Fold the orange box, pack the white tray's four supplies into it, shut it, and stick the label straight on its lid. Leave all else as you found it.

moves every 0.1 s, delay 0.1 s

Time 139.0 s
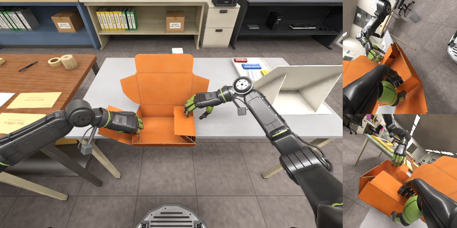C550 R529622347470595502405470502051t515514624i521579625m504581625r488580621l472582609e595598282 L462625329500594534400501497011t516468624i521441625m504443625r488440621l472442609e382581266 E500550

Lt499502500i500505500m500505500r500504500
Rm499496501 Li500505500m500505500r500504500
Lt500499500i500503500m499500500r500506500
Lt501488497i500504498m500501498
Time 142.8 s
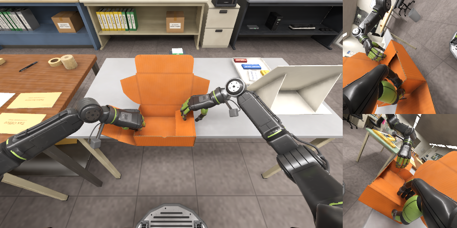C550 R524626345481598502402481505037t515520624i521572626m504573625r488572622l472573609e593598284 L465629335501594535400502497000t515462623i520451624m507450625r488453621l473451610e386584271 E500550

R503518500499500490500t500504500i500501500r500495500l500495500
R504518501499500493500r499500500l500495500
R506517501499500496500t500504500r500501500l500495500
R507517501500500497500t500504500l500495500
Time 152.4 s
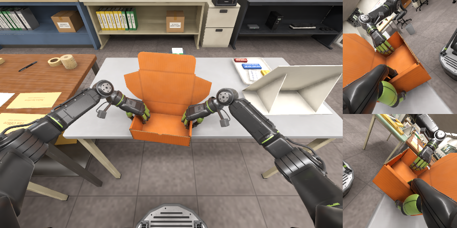C550 R527639345496600506400496505003t517545623i524563626m504562623r488561620l473563608e592600281 L464638352505600505400504506020t516468623i521434625m505432624r487432621l472433609e404584289 E500550

Lt502478492i500516495m500508498
hold
Lt502476491i499517495m500508498l501503500
L499502499t502475490m500508498
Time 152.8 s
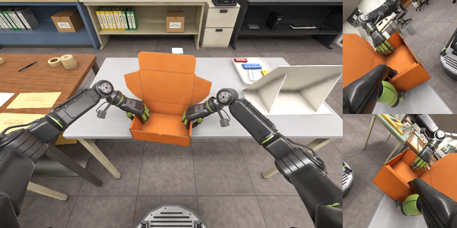C550 R527639345496600506400496505003t517545623i524563626m504562623r488561620l473563608e592600281 L464639352504600505400504506015t516466623i521437625m505435624r488434621l473435609e404584289 E500550

Lt502474489i499516495m500508498r500502500l500503499
Lt503474489i500516495r500502500l500503499
Lt503473488i500516494m500507498r500502500
Lt503476488i499515494m500506498r500503500l500501500
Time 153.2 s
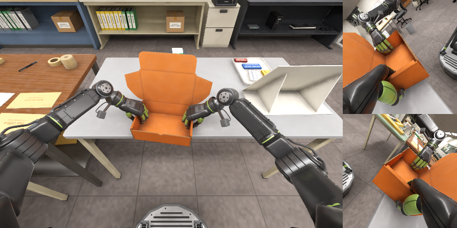C550 R528639345496600506400496505003t517544623i525562626m504562623r488561620l473563608e593600281 L463639352504600505400504506005t516461621i521443624m504440623r488436621l473437609e404584289 E500550

Rt498528484 Lt503474488i499516494m500507498
Lt503473487r500503499
Lt504472486i500517493m500508497r500503499
R500500500502501499500t497523488i495480492m501494497 L502501499502500500500t503474488i499516494m500507498
R498501504508502497500t496516493i495484494m501496498r501500500 L502501500509499502500t502482493i499512496m500505499r500501500
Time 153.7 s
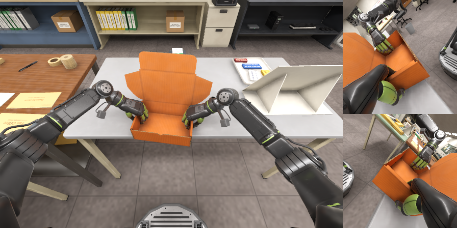C550 R527639345497600507400497506003t517544623i523562625m504561623r488561620l473563608e593600281 L463639352504600506400503506004t516461622i521443624m504441624r488439621l473437609e403584289 E500550

R497501508514504496500t496511495i497488496m501498499r500501500 L501502500515498503500t501487495i499508497m500503499
R497501510517505495500t499509497i500492497m500499500l500501501 L500503500517497503500t501491497i500506498m500502499r500499501e483500485
R497502511518504495500t500508497i500494498m500501501r500501500 L500503501518497502500t500493498i500504499m500501499
R498502510518500497500t501506498i500496499m499501501 L500503500518497501500t500495499i500504499l500499500
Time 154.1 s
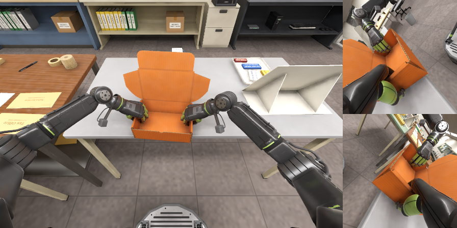C550 R527639350505596529401502512005t513541624i521560625m505562623r488562620l473564609e594602278 L463639354499595530400498503006t516463623i521443625m504441624r488438621l473438609e397584284 E500550

R499501508518497499500t502506498i500497499m500501501r500501500l500499500 L501502499518496500500t500497499i500503499m500500499r500501500
R500501507519496499500t503506498m499502501r500501501 L501502498518496499500t501497499
R500503506517496499500t503506498i500498499 L501502497516497499500t501495499m500501500
R501506504511498499500t501506498 L501504498510498499500m500501501l500499500
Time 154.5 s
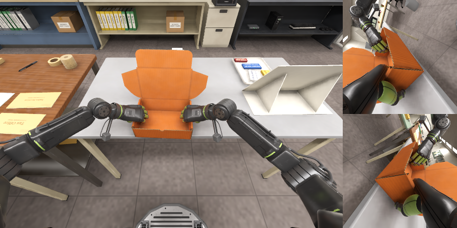C550 R526639354504585552400501507008t517539624i521560624m504564624r488564621l473564609e597604274 L463640354497585553400498497007t515464623i521444625m504441624r488439621l473437609e391587276 E500550

R501511502505499500500t498506498i500499500 L501508499t502495499
R501515501 L501511500501500500500i499501500
R502517501 L501513500t502495499i499501500
R502517501 L500514500t501495499i500502500l500499500
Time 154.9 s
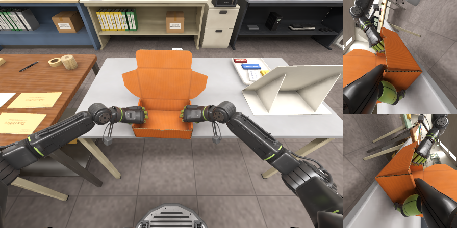C550 R526639356504584554400500507009t517538624i521560624m504564624r488564621l473564609e596604275 L463640356497583556400500496007t515465624i520445624m504442624r488439621l473436609e391588276 E500550

hold
hold
hold
Ll500499500
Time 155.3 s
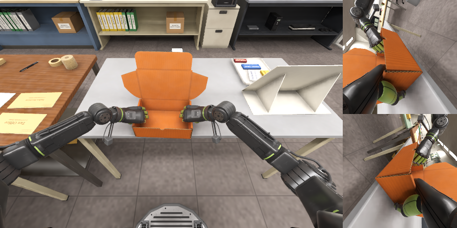C550 R526639356504584553400500507009t516538624i521559624m504564624r488564621l473564609e596604275 L463640356498583556400500496007t515466624i521446624m504442624r488439621l473435609e391588277 E500550

Rm500501500
hold
hold
Rt500511496i500498499m500499500r500499500 Lt501490497i500502500r500501500
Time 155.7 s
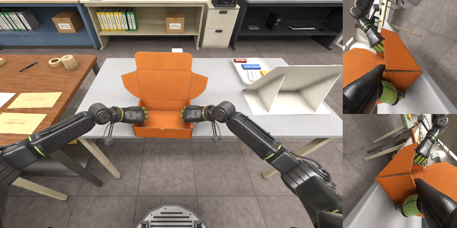C550 R526639356504584553400500508010t516538624i521559624m504565624r488564621l473564609e596604275 L463640356498583556400500496007t515466624i521446624m504442624r488439621l473434609e391588277 E500550

Rt502523490i500492497m501496499r500498499l500499500 L499513500t503478491i500508497m500504498r500502499
R502512501t504536481i499485494m501492497r500496499l500498500 L499510500t505465483i499515493m501507497r500504499l500501500
R502508501t505539478i499484493m500492497r500496499 L499506500t506462480i499517492m501508497r500504499
R502504501m500495498l500498499 L499502500t506462480i499518491m500507497
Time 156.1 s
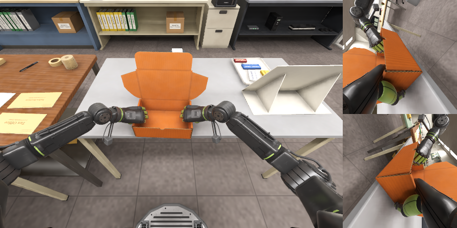C550 R526639355505585553400501508004t516540624i520558624m504560623r488560621l473562609e596604275 L463640355497583555400499496004t514464623i520446624m505444624r488442621l473435609e391587276 E500550

R501499501504498500500i500483493r500497499l500498499 L500498500i500519491m500508496r500503499l500501500
R501491501 L500492499
R501483501i499482492m500495498 L500484499
R501477500 L500477499
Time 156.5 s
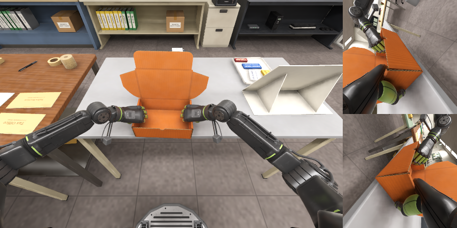C550 R526636354505584555400502507004t516541624i521559624m504560623r488560621l473560608e597603273 L463637354497583555400499496004t514463624i519445624m504444624r488442621l473436609e390586274 E500550

R501476498 L500476498
R500476498502499502500 L500477499
R501477499 L501478499
R505478497500499501500 L504478497500499500500
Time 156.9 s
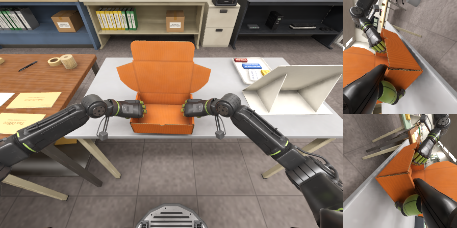C550 R526626355504582556400501506004t515541624i519559624m504560623r488560621l473560608e599600275 L463627354497583556400499496004t514463623i518445624m504444624r488442621l473436609e389582275 E500550

R509479494500498501500 L508480493
R513479493 L513480490500498500500t506464480i501521490l500501500
R515479491500498501500 L515480488
R517480490500498501500 L517480487500498500500
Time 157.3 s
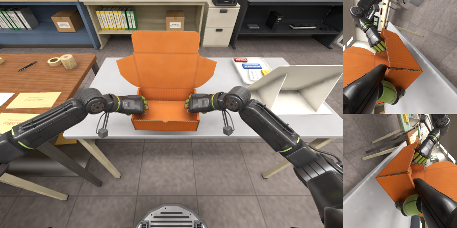C550 R531618352503583556400501504004t515541624i519559624m504560623r488561621l473561608e604596275 L468618350496583556400499495004t515463623i521445625m504444624r488442621l473436609e389581276 E500550

R516482491500498501500 L516482488500498500500
R510488495 L510489492500498500500
R503495498500499501500
hold
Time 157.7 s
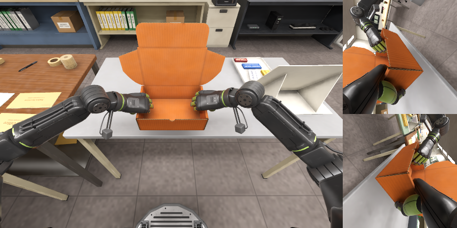C550 R535613350502583556400501503004t515541624i519559624m504560623r488561621l473561608e607593273 L472613347495583556400499492004t515463623i521445625m504444624r488442621l473437609e390581278 E500550

hold
hold
B499497496
B498493488
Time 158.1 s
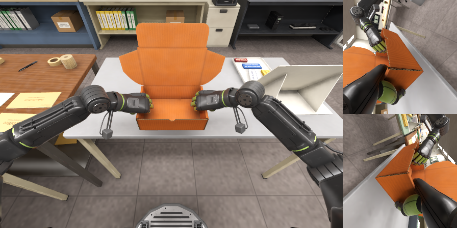C550 R536613350503583556400501503004t515541624i519559624m504560623r488561621l473561608e608593273 L472614347495583556400499492004t515463623i521445625m504444624r488442621l473437609e390581278 E500550

B497487479
B496482470
B494476462
B493472454
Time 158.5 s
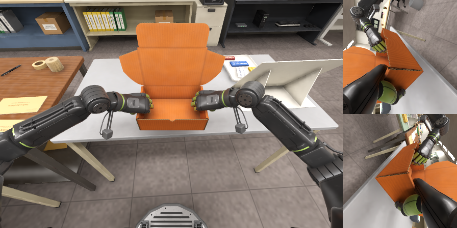C550 R536613349503583556400501503004t515541624i519559624m504560623r488561621l473561608e609593273 L473614347495583556400499492004t515463623i521445625m504444624r488442621l473437609e391581278 E500550

B491468447
B490464441
Lt504465480 B489460435
B488458430
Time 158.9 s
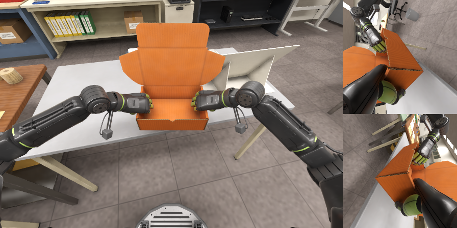C550 R536613349503583556400501503004t515541624i519559624m504560623r488561621l473561608e608593273 L472614347495583556400499492004t515463623i521445625m504444624r488442621l473437609e390581278 E500550

B486455425
B486453422
Rt505536479i500481491l499500500 B485452420
B485451419
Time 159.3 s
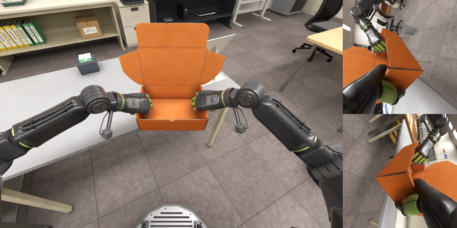C550 R535613349502583556400501503004t515541624i519559624m504560623r488561621l473561608e603593276 L472613347495583556400499492004t515463623i521445625m504444624r488442621l473437609e385581275 E500550

B485451418
B485451418
B485452420
B486453422
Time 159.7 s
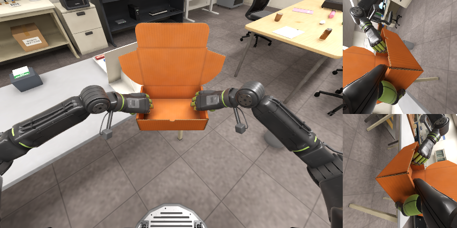C550 R535613349502583556400501503003t514541623i517559624m504560623r488561621l472561609e607593273 L472614347495583556400499492004t515463623i521445625m504444624r488442621l473437609e390581277 E500550

R499497498500500501500 B487455426
R499498499 B488458430
R499498499 B489461435
B490464440
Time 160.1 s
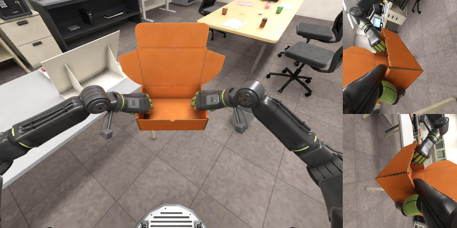C550 R535613349502583556400501503003t514541623i517559624m504560623r488561621l472561609e607593273 L472613347495583556400499492004t515463623i521445625m504444624r488442621l473437609e389581278 E500550

B491468447
B492472455
Lt504465481i499522489 B494477463
B495482470
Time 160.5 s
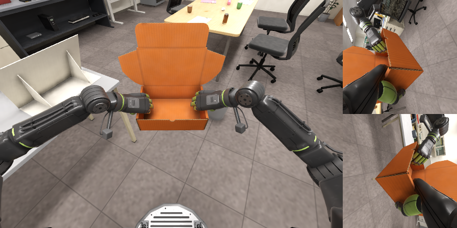C550 R535613350502583556400501503003t514541623i517559624m504560623r488561621l472561609e607593273 L472613347495583556400499492004t515463623i520445625m504444624r488442621l473437609e389581278 E500550

B497487478
B498493488
Rt507535479i503480491l500499500 B500498496
B503499500
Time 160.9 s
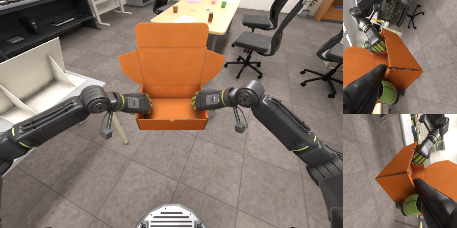C550 R535613350502583556400501503003t514541623i516559624m504560623r488561621l472561609e607593274 L472614347495583556400499492004t514463623i519445625m504444624r488442621l473437609e389581278 E500550

B507499501
B510499502
B514498502
B518497502
